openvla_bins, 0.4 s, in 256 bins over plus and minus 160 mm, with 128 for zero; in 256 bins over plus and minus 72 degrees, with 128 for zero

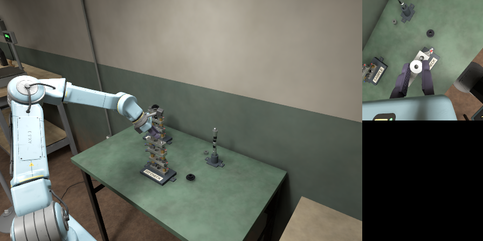R -104 65 1040, 61 66 43, 10 47 -88, 24. Base. Camera 767, -5 -88 -47

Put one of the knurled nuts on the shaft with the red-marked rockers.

126 130 130 128 128 128 0 128 128 128
